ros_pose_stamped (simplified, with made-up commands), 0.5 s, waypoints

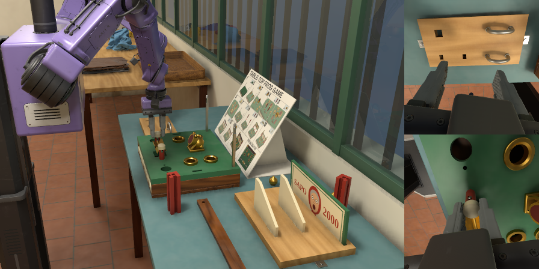R 355 45 129, 0 0 -100, 100 2 0, 24. L 401 369 172, -1 0 -100, -20 -98 0, 69. Base. Camera 192 -1231 653, 22 90 -38, 97 -24 0
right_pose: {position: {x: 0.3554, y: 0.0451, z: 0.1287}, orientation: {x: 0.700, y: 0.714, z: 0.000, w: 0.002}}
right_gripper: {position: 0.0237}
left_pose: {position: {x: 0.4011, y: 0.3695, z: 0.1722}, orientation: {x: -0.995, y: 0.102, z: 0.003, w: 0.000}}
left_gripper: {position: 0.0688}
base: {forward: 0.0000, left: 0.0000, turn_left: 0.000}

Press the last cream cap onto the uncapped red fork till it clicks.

right_pose: {position: {x: 0.3544, y: 0.0461, z: 0.1153}, orientation: {x: 0.700, y: 0.714, z: 0.001, w: 0.002}}
right_gripper: {position: 0.0136}
left_pose: {position: {x: 0.4008, y: 0.3695, z: 0.1723}, orientation: {x: -0.995, y: 0.096, z: 0.002, w: 0.000}}
base: {forward: -0.0001, left: 0.0000, turn_left: 0.000}
